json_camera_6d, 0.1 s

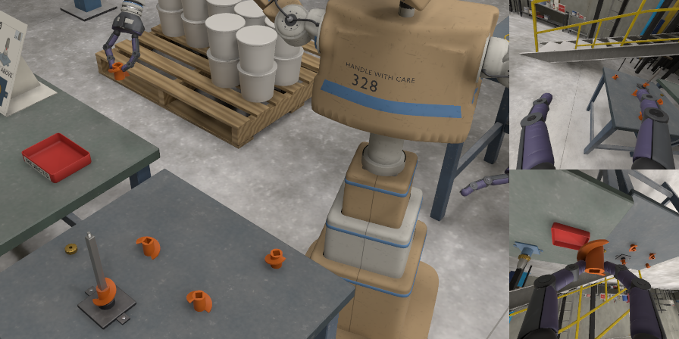R -386 -296 1721, -24 97 3, 92 24 -30, 22, tips 0 -19 145, 0 20 146. L 492 94 1242, -72 63 -30, -70 -67 26, 126, tips 0 75 146, 0 -74 147. Base. Camera 1162, -1 -77 -63
{"right": {"position": [-0.386, -0.296, 1.721], "rotation": [0.298, 0.045, 0.953, 0.923, 0.241, -0.300], "gripper": 0.022, "thumb": [0.000, -0.019, 0.145], "index": [0.000, 0.020, 0.146]}, "left": {"position": [0.492, 0.094, 1.242], "rotation": [0.039, -0.394, -0.918, -0.698, -0.668, 0.257], "gripper": 0.126, "thumb": [0.000, 0.075, 0.146], "index": [0.000, -0.074, 0.147]}, "base": [0.000, 0.000, 0.000]}

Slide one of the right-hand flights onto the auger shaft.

{"right": {"position": [-0.386, -0.296, 1.720], "rotation": [0.298, 0.046, 0.953, 0.923, 0.240, -0.300], "gripper": 0.008, "thumb": [0.000, 0.003, 0.135], "index": [0.000, -0.013, 0.130]}, "left": {"position": [0.493, 0.094, 1.242], "rotation": [0.040, -0.395, -0.918, -0.698, -0.668, 0.257], "gripper": 0.126, "thumb": [0.000, 0.075, 0.146], "index": [0.000, -0.074, 0.147]}, "base": [-0.023, -0.030, 0.103]}
